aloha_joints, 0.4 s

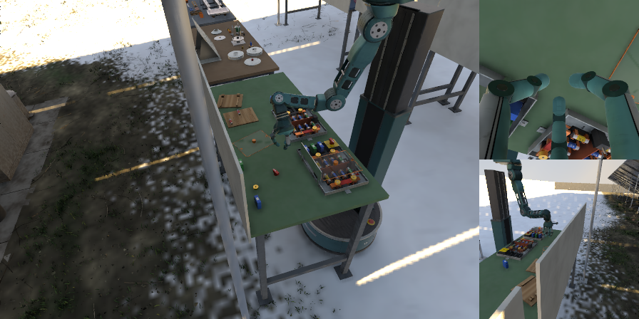R joints 29 12 89 40 -112 80, 415 -112 929, 0 -1 -100, -12 -99 1, 30, tips 0 -24 153, 21 12 152, -20 12 152. Torso joints 834. Base. Camera 1022 815 1890, -26 -68 -69, -89 44 -9
[0.502, 0.217, 1.552, 0.690, -1.960, 1.399, 0.21, 0.000, -0.024, 0.153, 0.021, 0.012, 0.152, -0.020, 0.012, 0.152, 0.834, 0.000, 0.000, 0.000]

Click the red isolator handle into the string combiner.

[0.214, 0.477, 1.114, 0.570, -1.990, 0.986, 0.21, 0.000, -0.024, 0.153, 0.021, 0.012, 0.153, -0.021, 0.011, 0.152, 0.834, 0.000, 0.000, 0.000]
